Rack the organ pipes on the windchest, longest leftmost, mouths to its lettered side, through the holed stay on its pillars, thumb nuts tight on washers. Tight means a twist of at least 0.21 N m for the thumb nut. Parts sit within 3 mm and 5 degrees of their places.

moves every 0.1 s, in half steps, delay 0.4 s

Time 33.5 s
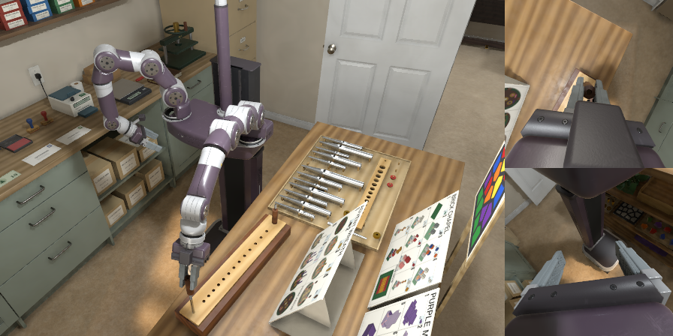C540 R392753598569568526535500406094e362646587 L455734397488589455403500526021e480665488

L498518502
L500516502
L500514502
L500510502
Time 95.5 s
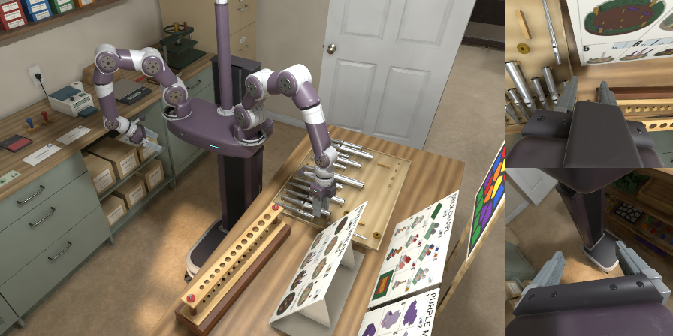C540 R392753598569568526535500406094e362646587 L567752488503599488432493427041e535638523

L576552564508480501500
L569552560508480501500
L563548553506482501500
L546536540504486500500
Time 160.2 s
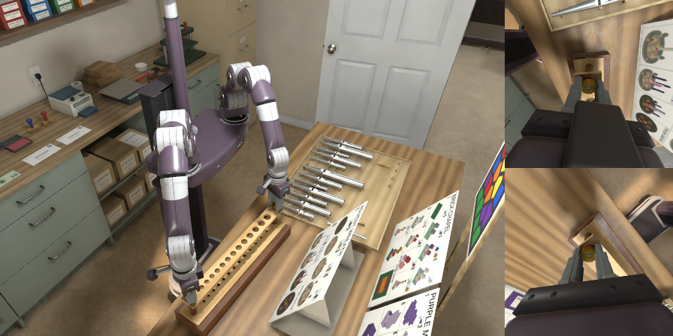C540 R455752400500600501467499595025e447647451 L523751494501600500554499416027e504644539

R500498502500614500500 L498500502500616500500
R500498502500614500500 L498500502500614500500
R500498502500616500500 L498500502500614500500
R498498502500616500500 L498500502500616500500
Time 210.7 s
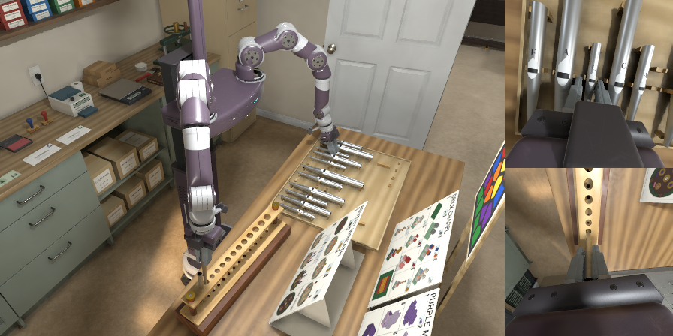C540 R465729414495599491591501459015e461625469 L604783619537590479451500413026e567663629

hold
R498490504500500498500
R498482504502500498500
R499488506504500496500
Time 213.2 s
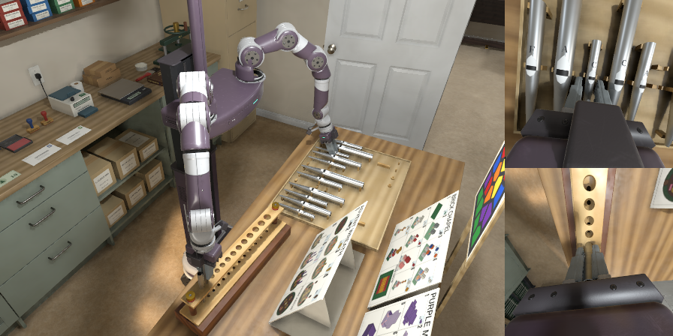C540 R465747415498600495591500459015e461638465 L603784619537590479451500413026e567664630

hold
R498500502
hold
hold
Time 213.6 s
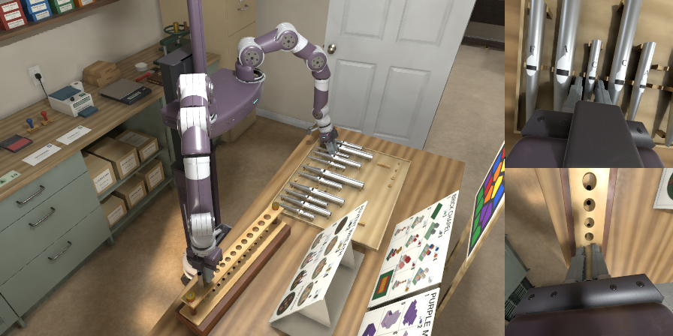C540 R465750415498600495591500459015e461641464 L603784619537590479451500413026e567664630

R498500502
R498504502500500500517 L498500500498500500483
hold
L498498502500500500500
hold
R500494502
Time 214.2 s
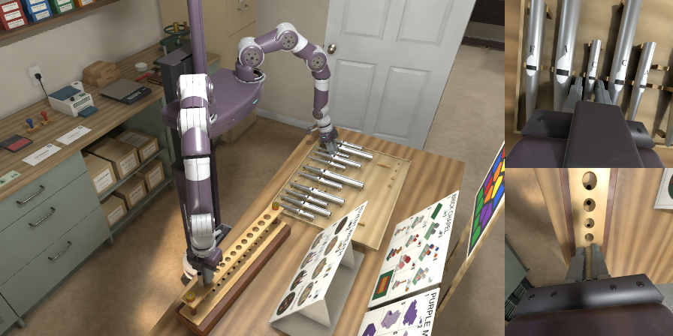C540 R465751415498600495591500459016e461642464 L603784619537590479451500413026e567664630

R500482502 L498490500
R498466502 L498480500
R498442502 L500468502
R496422502498498500500 L500460502
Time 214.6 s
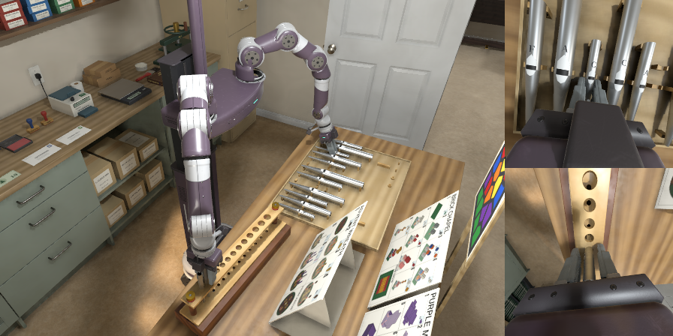C540 R465751415498600495591500459032e461642464 L603784619537590479451500413016e567664630

R492406497494492499500 L498464502
R483402491490482499500 L498476502
R473406484482470500500 L500488502
R466418479476462500500
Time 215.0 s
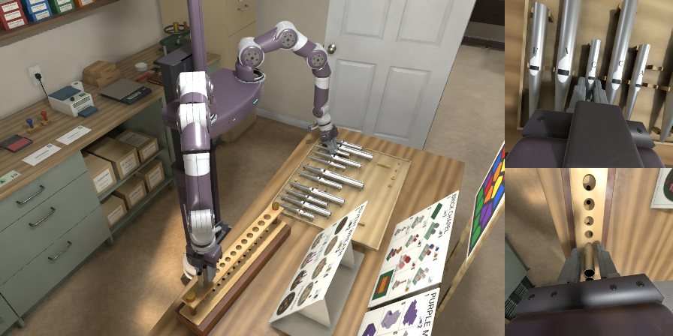C540 R465743415498600495591500459032e461633466 L603779619537590479451500413016e567658630

R462440475472458500500
R462464473472454498500
R462490473470454499500
R462512473470454499500
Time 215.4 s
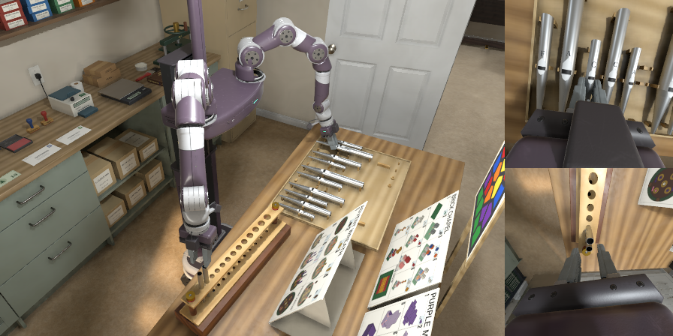C540 R462726413500599486596496471032e458621471 L603775619537591479451500413016e567655630

R462538473470454501500
R462558473470456501500
R468570481472462500500
R477570486478470500500
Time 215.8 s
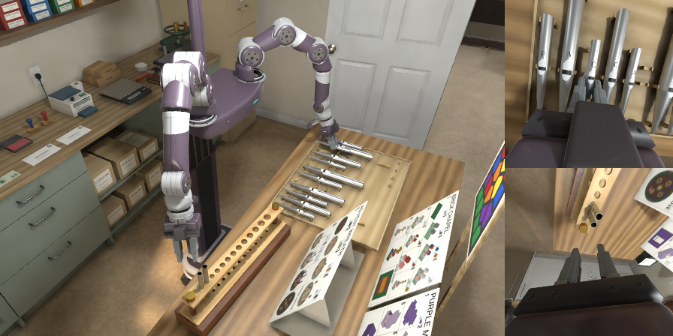C540 R454718406509593465599493508032e449616476 L603775619537590479451500413016e567655630

R485556491484480499500
R492538495490488499500
R496518500
hold
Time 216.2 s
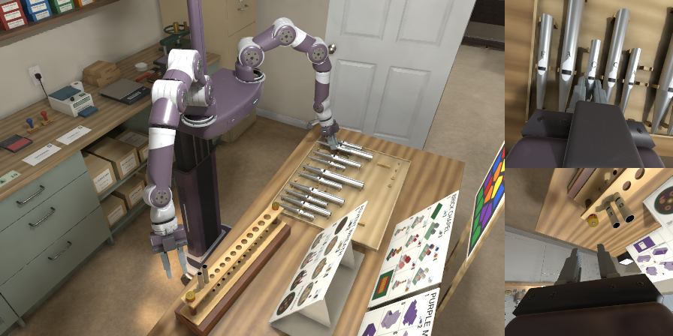C540 R447731401521585453593497537032e442634477 L603775619537590479451500413016e567655630

L498498502
hold
R502496502500500500509 L498496498
R516492501502502496500 L493490487496504498500
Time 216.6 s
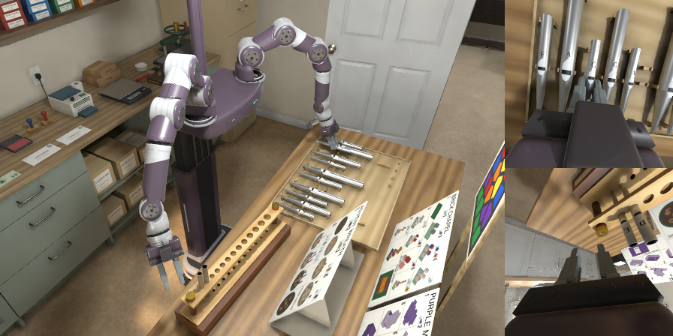C540 R445738400525583450590499544032e440641478 L603775619537590479451500413016e567655630

R534486501505506492500 L483480469490508495500
R560476503509512485500 L469468446483516489500
R583468505512516481500 L457456425477524486500
R597464512516518477500 L448450410473528484500
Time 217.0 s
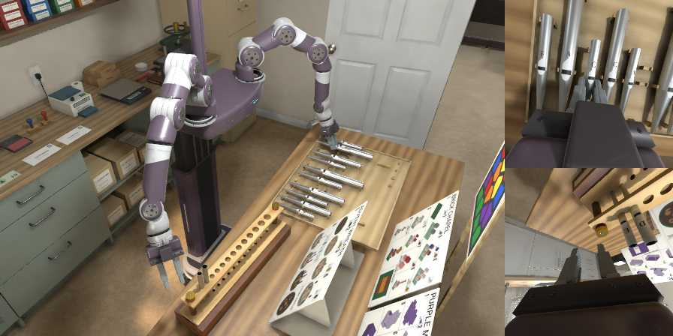C540 R446738400525583450590499544034e440641478 L603775619537590479451500413016e567655630

R604460517518520476500 L444448405469530485500
R605460525520520476500 L439448403469532485500
R603460531522520476500 L438448405466534483500
R602462537522522478500 L434448405466534483500
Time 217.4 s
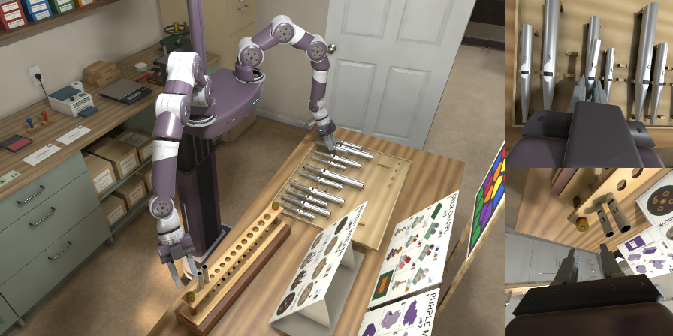C540 R460733400530583453593486535041e448635477 L596767606540584464440494420016e565649626

R602464543524522480500 L432448406464534483500
R599466552527520482500 L428452408464536481500
R595468558527520482500 L424452408464536481500
R592470564527522484500 L422454410464536481500
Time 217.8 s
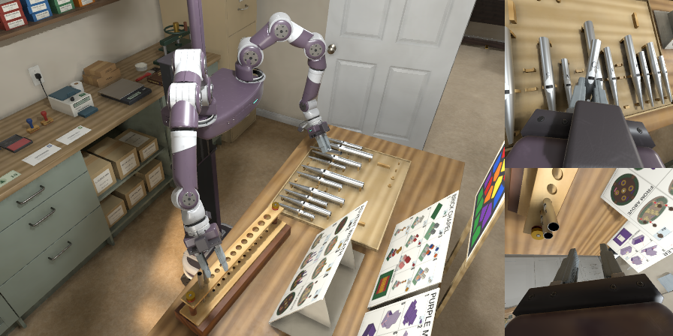C540 R482725405537584460593467517041e458625478 L584757586538569439423487438016e563648621

R588472571529522483500 L420456413462538481500
R583476577531522485500 L416458413460538479500
R579478583531522489500 L414460415460540479500
R574480588531524491500 L411466417460540479500
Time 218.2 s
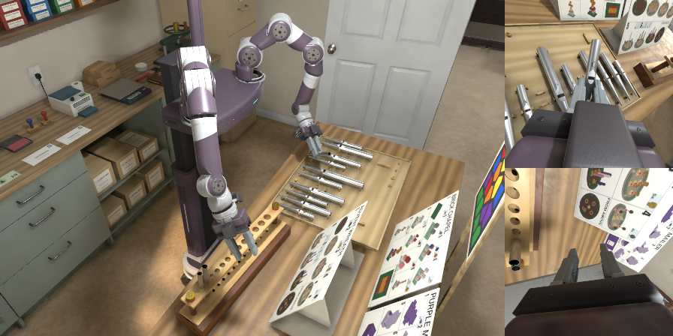C540 R500719414541585467590456498041e465619480 L571748568530551419410486458016e561650616

R568484592534524493500 L411470421460542477500
R561488599534524495500 L415478427462540479500
R553488604534524497500 L422484434464536481500
R546490608534524501500 L440492453473528486500
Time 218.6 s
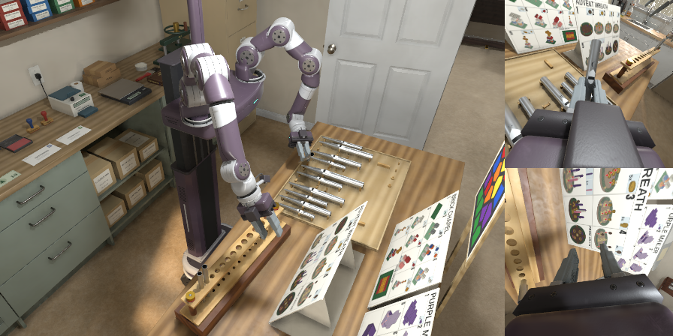C540 R520714431544587479582451470041e476610487 L553739547508521403401494491016e556660600

R540494613534526503500 L460494473483518489500
R532496616535526507500 L481496490492510495500
R524498618535526509500 L492498499496504498500
R516500619533528511500
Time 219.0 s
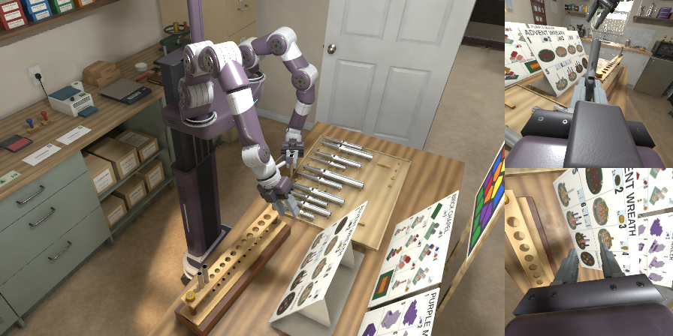C540 R532711451544589491573459445041e483604494 L536735532483496402402509517016e549670587

R508500620531528513500
R496502619532528517500
R488502617530528520500
R480504618528528522500
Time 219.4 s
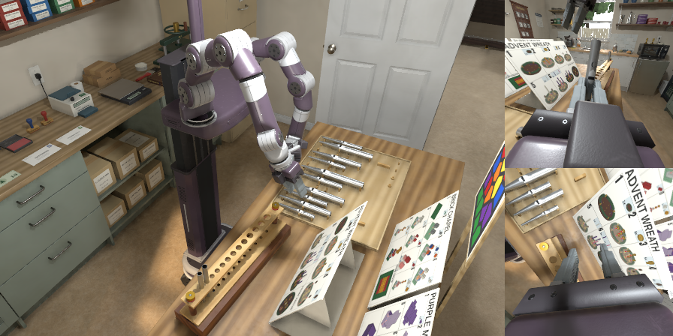C540 R538711472540592503563476426041e488601500 L533735529476492403404514523016e548671585

R472504615526530524500
R465502607522530526500
R462500596520526526500
R468500573516520521500
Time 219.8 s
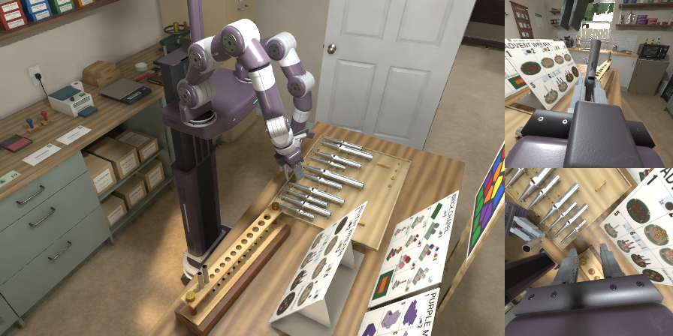C540 R538711499529594517545502410041e493596511 L533735529476491403403514522016e548672585

R478500548509512513500
R488500523505506508500
R493500509
hold
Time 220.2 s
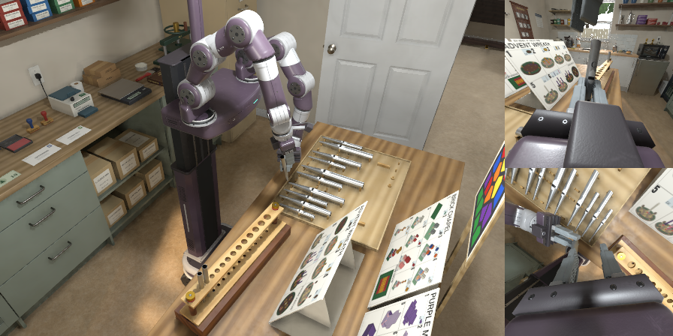C540 R532712518518595525525520405041e495594517 L533735530476491403403513522016e548672585

hold
R497514506
R495530510502500500500
R497542514
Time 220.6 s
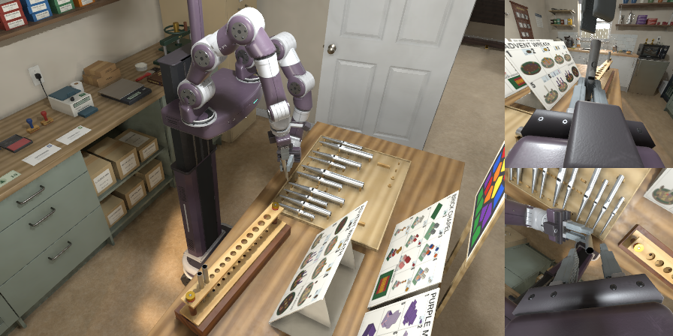C540 R530712524513595528518525405041e496593519 L533735530476491403403513522016e548672585

R501544514
R503540514500500500500
R503530512
R503514508
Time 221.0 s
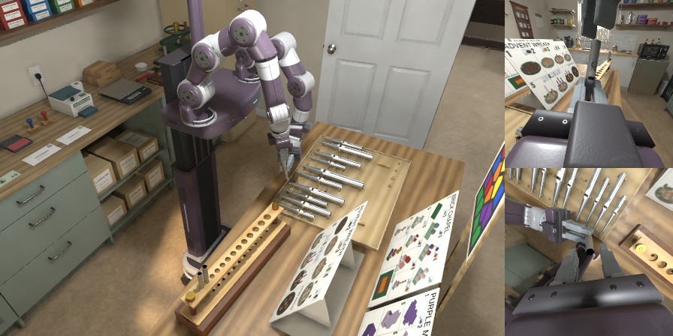C540 R529717525513595529518526405041e500598519 L533735530476491403403513522016e548672585

R498504502
hold
R498498500500500500467
hold
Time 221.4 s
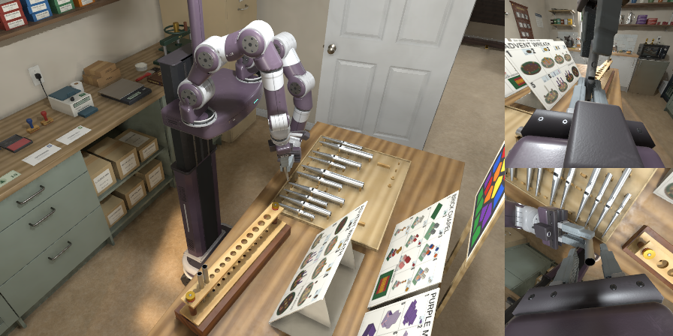C540 R530724528513595529518527405041e504602519 L533735529476491403403513522016e548672585

hold
hold
L498498500500500500515
hold
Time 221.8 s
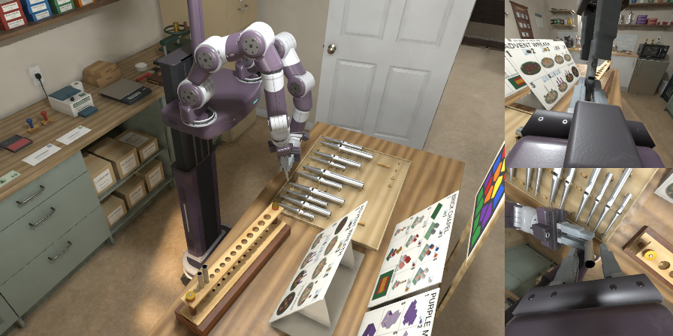C540 R530724528513595529518527405028e504603519 L533735530476491403403513522016e548672585

hold
hold
L498498504
L499496512
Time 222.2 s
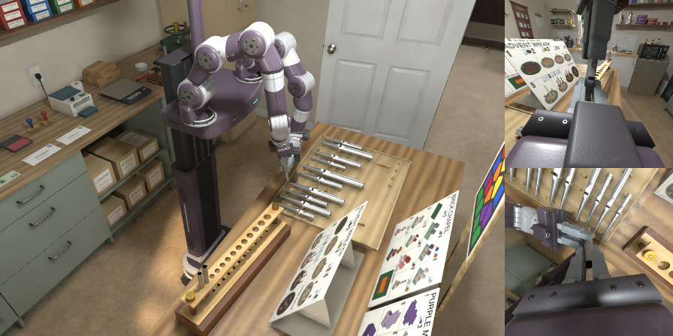C540 R530725528513595529518527405016e504603519 L533735529476491403403513522031e548672585

L498490524
L497476536
L496462543
L493450531
L489444513
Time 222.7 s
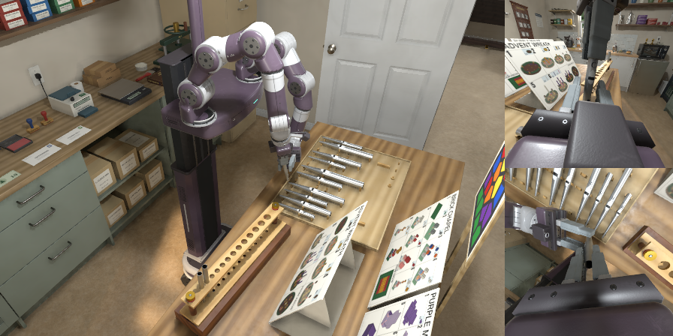C540 R530725528513595529518527405016e504603519 L533734531476492403403513523031e549671587

L490452499
L492466497
L496482498
hold
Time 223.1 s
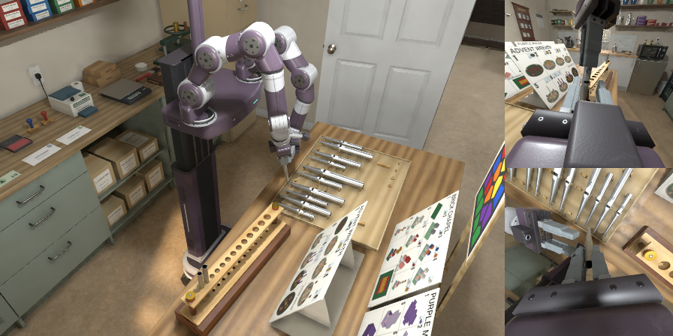C540 R530725528513595529518527405016e504603518 L532728538477492403403513522031e551665591

hold
R491492489498498500500
R481484469496492500500 L498498500
R469472444494486501500
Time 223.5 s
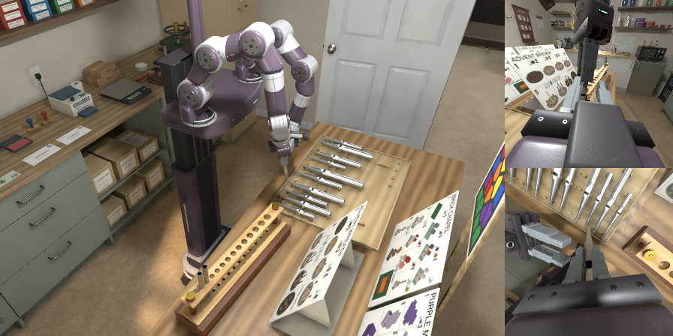C540 R530725528513595529518527405016e504603519 L531721537477492403403513522031e551658591

R457464425492482501500
R450462412490478501500
R448466406490476503500
R445470402490476503500
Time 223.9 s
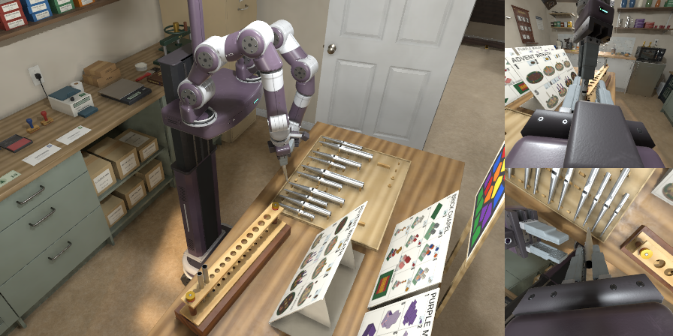C540 R529723525512595528520526405016e502602517 L531721538476491403403513522031e551658591

R445472400488476503500
R445474400486476503500
R443478403486474503500
R441482401488474503500
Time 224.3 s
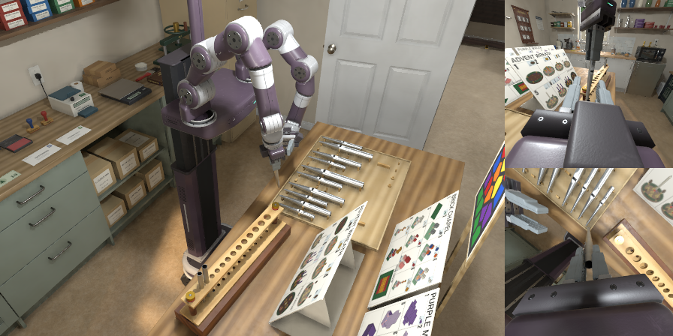C540 R518715505508597524536520409016e491595507 L531721537476492403403513522031e551658591

R441484401488474503500
R441486401488474503500
R441490401486474503500
R439494401486474501500
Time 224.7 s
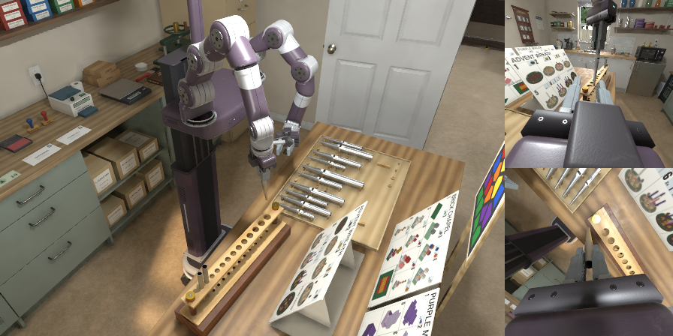C540 R509711487504598519550514414016e484593502 L531721537476492403403513522031e551658591

R439496401488474501500
R439500401488474503500
R439504401488474503500
R439508403486474501500
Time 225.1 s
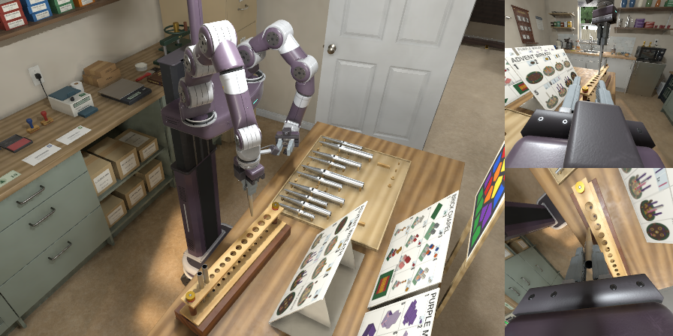C540 R495708463500599511566508426016e475595493 L531721537476492403403513522031e551658591

R440510405486476501500
R442514411488476503500
R447518418490478503500
R459516439490484501500
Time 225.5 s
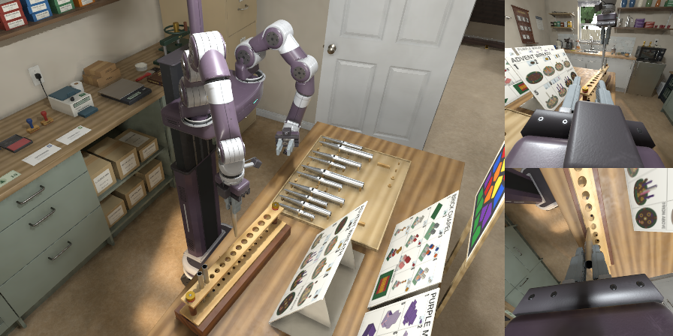C540 R483709442498600504579504439016e469600484 L531721537476492403403513522031e551658591

R472510460492490501500
R486502483
R496498498498498500500
hold
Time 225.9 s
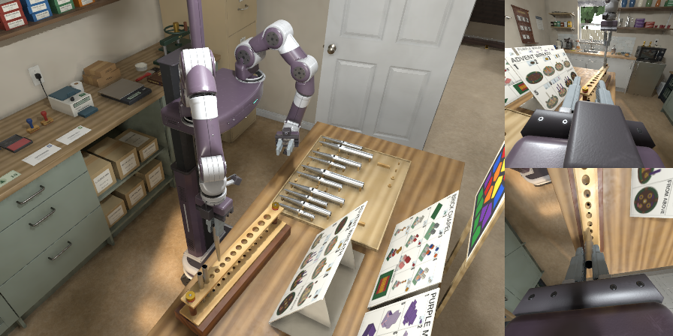C540 R471713424497600497588501452016e463608476 L531721537476492403403513522031e551658591

hold
R498514500
R496534498500498500500
R496558500
